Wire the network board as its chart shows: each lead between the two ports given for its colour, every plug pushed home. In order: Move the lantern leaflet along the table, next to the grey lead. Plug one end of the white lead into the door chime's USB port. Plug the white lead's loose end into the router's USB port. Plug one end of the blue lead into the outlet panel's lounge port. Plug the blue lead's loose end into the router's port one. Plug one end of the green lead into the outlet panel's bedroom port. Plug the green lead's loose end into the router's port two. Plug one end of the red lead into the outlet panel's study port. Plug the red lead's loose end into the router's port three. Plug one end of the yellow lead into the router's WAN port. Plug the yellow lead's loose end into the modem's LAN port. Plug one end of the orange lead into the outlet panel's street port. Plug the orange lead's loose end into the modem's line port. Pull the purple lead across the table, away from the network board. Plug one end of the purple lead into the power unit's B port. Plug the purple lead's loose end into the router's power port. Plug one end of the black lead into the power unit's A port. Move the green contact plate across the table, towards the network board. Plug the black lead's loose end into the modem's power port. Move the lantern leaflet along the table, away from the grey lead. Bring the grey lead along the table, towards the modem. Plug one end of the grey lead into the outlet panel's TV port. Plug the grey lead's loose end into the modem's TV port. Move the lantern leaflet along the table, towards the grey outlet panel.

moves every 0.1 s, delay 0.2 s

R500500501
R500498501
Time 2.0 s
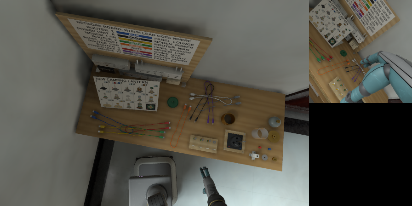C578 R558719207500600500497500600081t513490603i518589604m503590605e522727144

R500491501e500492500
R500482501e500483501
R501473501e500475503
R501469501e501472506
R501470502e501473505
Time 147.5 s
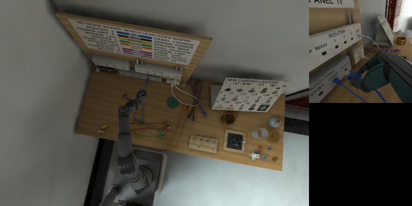C578 R487794332501565576600501499004t517527604i513549605m505538552e471728225

R536489543
R523494541501505500500t503519493i497480491
R511498528t507518493
R504499515t510518493
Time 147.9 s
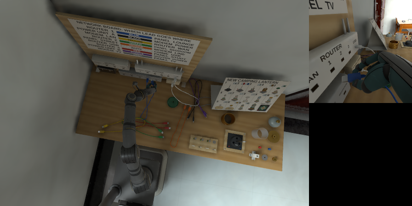C578 R503789345514565575598500482002t509529603i522548605m505538552e473736236

Ri503481492
hold
R500500500t502519493
hold
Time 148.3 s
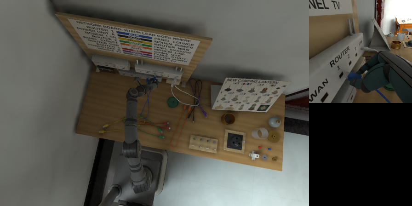C578 R505789350515564575598500481004t516527604i514549606m505538552e474742242

hold
Rt500519493i500480491
R500500500
hold
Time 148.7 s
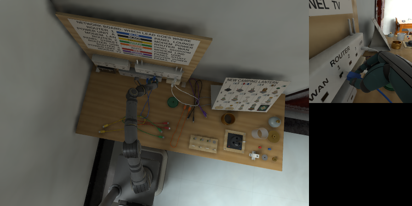C578 R505789350514564575598500481004t516527604i517549606m505538552e474742242

hold
Rt504519493i499480490
hold
hold
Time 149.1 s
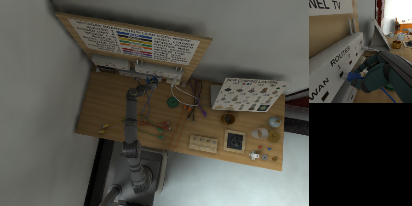C578 R504789350514564575598500481004t513527604i518549606m505538552e474742242

Ri503482492
hold
hold
hold
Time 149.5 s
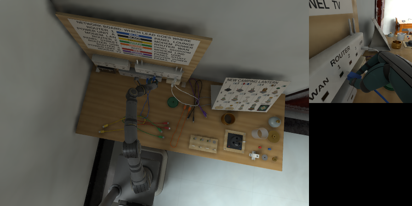C578 R504789350514564575598500481004t517526604i513549605m505538552e474742242

hold
R501500499500499499500
R501502500499496495500t499520492
R502505501498492491500
hold
R502503501499496495500
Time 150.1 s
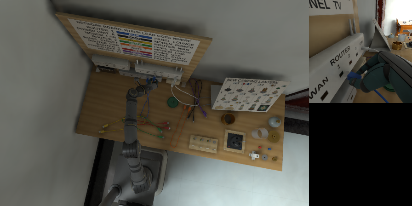C578 R505789350515564575599497483004t516527604i513549605m505538552e474742242

hold
hold
hold
hold
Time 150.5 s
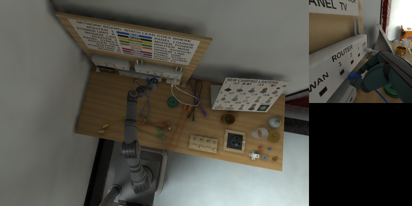C578 R505790351515564575599491488004t516527604i513549605m505538552e473742242

hold
R500498501
R500497503
R500497503t499519493i504481492
R501498503
R501499503
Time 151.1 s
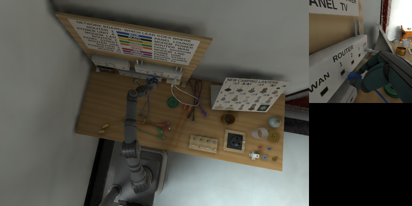C578 R505790351515564575599491488004t516527604i513549605m505538552e473742242

R502499503
R502498503
R502498503
R502498503
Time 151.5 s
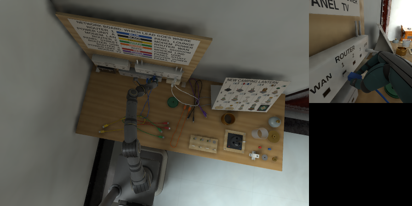C578 R505790352515564575599491488004t515527604i513549605m505538552e474743243

R501498503
hold
hold
hold
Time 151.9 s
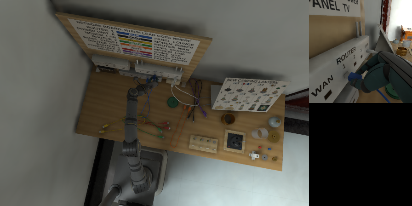C578 R505789353515564575599491488004t514527604i513550605m505538552e474744243

R500500503t501521492i504479490
R500500505t501522491i504477489
R500501506
R500501507t502522491i504477489
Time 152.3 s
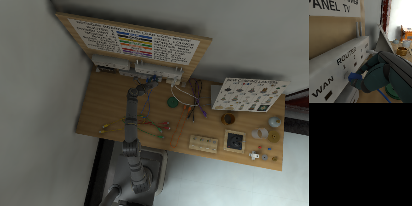C578 R505789353515564575599491488004t513527604i513550605m505538552e474744243

R499501507
hold
hold
hold
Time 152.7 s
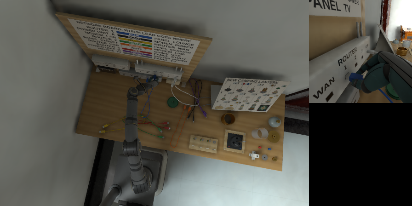C578 R505789354515564575599491488004t511528604i513550605m505538552e474745244

R498501504499503501500
R497500503498506502500
R496500503496509503500
R496499503496509504500t505521492
R497500504497507503500
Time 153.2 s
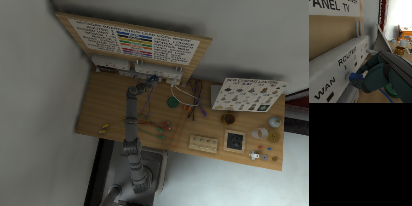C578 R505789354518565574598492484003t511528603i513551605m505538552e474746245

R498500505
R500500506
R500500506
hold
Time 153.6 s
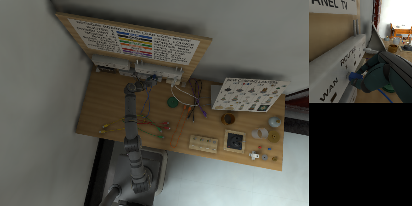C578 R504789354521568570597494476004t513528604i513550605m505538552e475752248

hold
hold
R501500503t502516494i503481492
R502500501500500500500t501506498i501493498
R502500498t500499500i500501500
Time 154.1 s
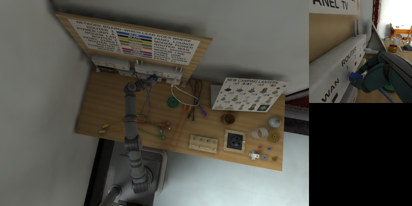C578 R504789355521568570597494476004t513528604i513551605m505538552e475753249

R501502494t500499500i500501500
R500504489t501498500i500502500
R500504485t500498500i500502500
R500503487t500497500i500503500
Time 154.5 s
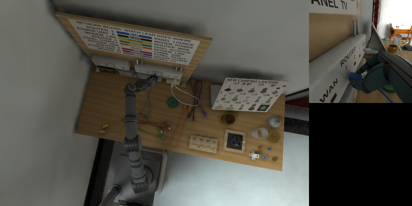C578 R505789354521568570597494476007t513526604i513553606m505538552e475752248

hold
hold
Ri500501500m500499504
Rm500499505
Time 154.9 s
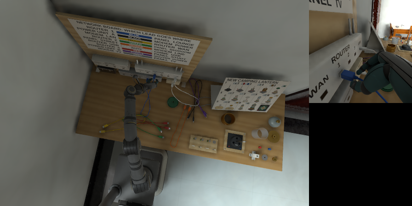C578 R504790350521568570597494476011t513523604i513555606m505538552e474747245

hold
hold
Rt500504501i500494500m500500506
hold
Rt500504500i501493499
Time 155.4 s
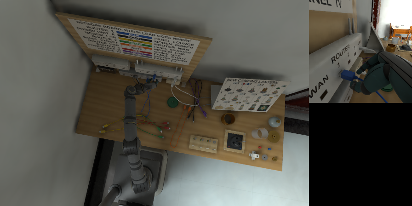C578 R504790350521568570597494476011t513523604i513556606m505537557e474747245

Rt500503500i501493500
Rt500500499i501494500
Rt500501500i500498500
Rt501507498i501495497m500500499
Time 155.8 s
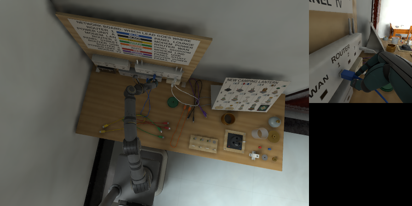C578 R504790350521568570597494476004t513526605i514549606m505537562e474747245

Rt501508498i501494497m500500497
Rt501509498i501493497
Ri501494498m500500497
Rt501508498i501493498m500500497
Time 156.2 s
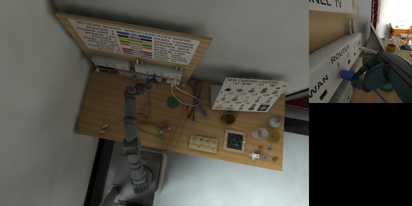C578 R504790350521568570597494476000t513529604i514545604m505537561e474747245

R501500501t501508497i501492497
R501500502t501509497i501491497m500500497
R500500504t502511497i502490496
R500500506t502511496i502489495m500500498
R500501508t502512496i502488495
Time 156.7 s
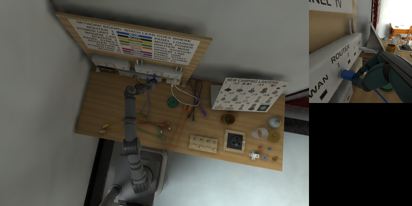C578 R504790350521568570597494476000t512531604i514545605m505537557e474747245

R500502509t502513495i502487494m500500499
R500502510t503514495i503485494m500501498
R500502511
R500502511
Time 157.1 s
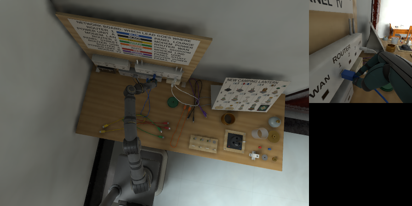C578 R504790351522569569597494475000t511532603i514545605m505537555e474748246

R499502511t503514495i503483493m500500499
hold
hold
hold
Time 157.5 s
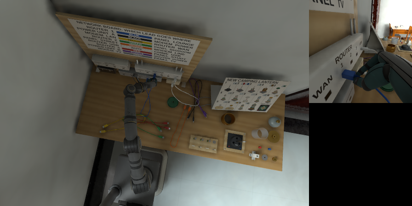C578 R504790352522569569597494475000t511534603i514546605m505538553e474751248

R501501505500499500500t503513495i503482492
R502500501500500500500t503507497i502488495m500500502
R502500501t502496500i500501498m500499503
R501499500t501488501i499511500m500499508
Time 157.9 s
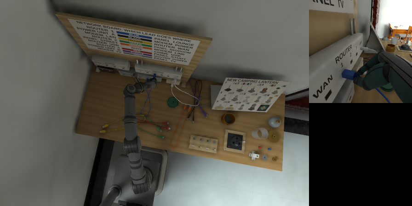C578 R504790352522569569597494475000t511534603i514546606m506538553e474751248

R499496493t501488501i499513500m500499504
R498492482t502487502i499513501
R495486468t501494501i500506501m500500502
R493480457t500499500i500501500e494457463
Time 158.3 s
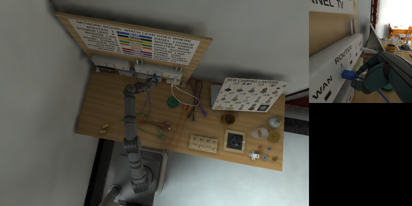C578 R504789351523569569597494475010t512523604i513556605m506537559e474749247

R492477452i500498500e495457458
R493477453m500500502
R495484467
R498491482
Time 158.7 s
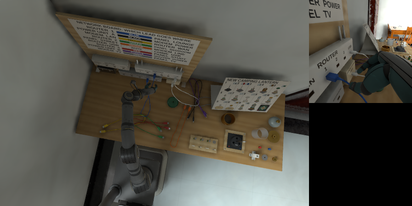C578 R501783338522568570597494475014t513520604i513558605m506537561e472736236

hold
hold
hold
hold
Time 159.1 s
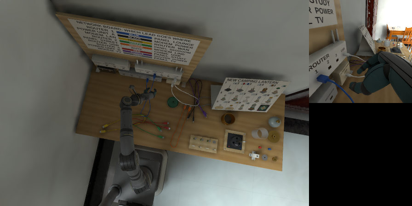C578 R500780331522569569597494475014t513521604i513558605m506536562e473730229

hold
R495498479
R488497458
R479505443501498501500
R472516442501497501500
R467528447501496501500
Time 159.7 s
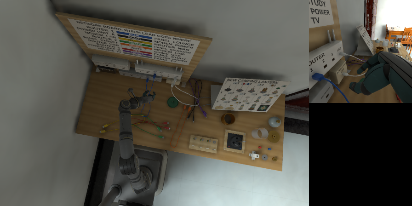C578 R499780326522569569597494475014t513521604i513558605m506536562e473727224

R464534451501496501500
R463537453502496502500
R462538454502496502500
R462538454502496502500
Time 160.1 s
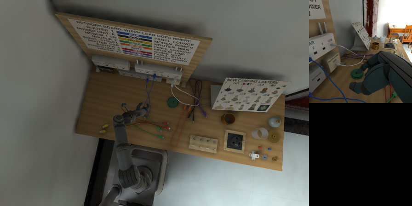C578 R487788306518567572598495479014t513521604i513558605m506536562e474721212

R462537454501496501500
R463537454501496501500
R463537455501496502500
R464537456501496502500
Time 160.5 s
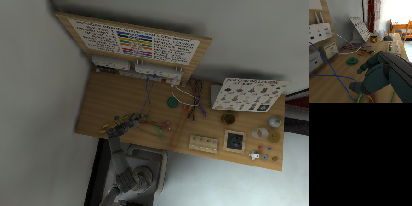C578 R474800291514565575599498484014t513521604i513558605m506536562e472720209

R466534459501496502500
R477523471
R488512485
hold
